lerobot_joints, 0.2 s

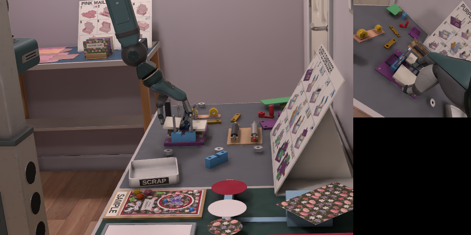R joints 80 53 116 -20 7, 166 -481 56, 5 11 -99, 8 -99 -10, 42, tips 15 17 124, 24 74 125, 6 74 125. Torso joints 755. Base. Camera -1470 -859 591, 93 21 -30, 19 -98 -8
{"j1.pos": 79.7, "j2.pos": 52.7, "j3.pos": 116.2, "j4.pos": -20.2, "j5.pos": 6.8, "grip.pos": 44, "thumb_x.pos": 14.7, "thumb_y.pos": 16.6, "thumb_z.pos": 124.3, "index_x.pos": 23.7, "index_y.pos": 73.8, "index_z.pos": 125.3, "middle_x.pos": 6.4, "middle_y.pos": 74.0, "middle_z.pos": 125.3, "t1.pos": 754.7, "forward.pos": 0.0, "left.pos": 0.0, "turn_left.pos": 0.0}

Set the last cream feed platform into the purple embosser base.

{"j1.pos": 79.9, "j2.pos": 52.9, "j3.pos": 115.6, "j4.pos": -19.5, "j5.pos": 6.7, "grip.pos": 29, "thumb_x.pos": 16.4, "thumb_y.pos": 33.7, "thumb_z.pos": 121.4, "index_x.pos": 22.9, "index_y.pos": 65.7, "index_z.pos": 124.4, "middle_x.pos": 6.2, "middle_y.pos": 65.5, "middle_z.pos": 123.2, "t1.pos": 754.7, "forward.pos": 0.0, "left.pos": 0.0, "turn_left.pos": 0.0}
